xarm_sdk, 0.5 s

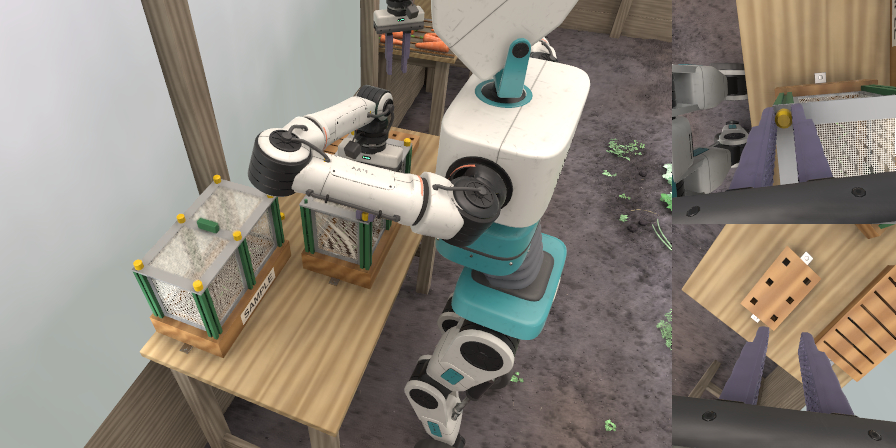R 451 -401 306, 0 0 -100, 78 62 0, 32. L 289 121 239, -3 17 -98, 99 15 0, 17. Base. Camera -82 867 1025, 37 -61 -70, -87 -48 -4
right.set_servo_cartesian([451.2, -400.5, 306.5, -179.8, 0.0, 128.3])
right.set_gripper_position(212)
left.set_servo_cartesian([289.0, 120.6, 239.0, 180.0, -10.1, 98.5])
left.set_gripper_position(112)
base.move(0.0, 0.0, 0.0)

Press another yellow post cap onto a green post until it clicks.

right.set_servo_cartesian([451.2, -400.5, 307.5, -179.8, 0.0, 128.3])
left.set_servo_cartesian([288.6, 120.4, 242.8, 180.1, -10.0, 98.6])
left.set_gripper_position(2)
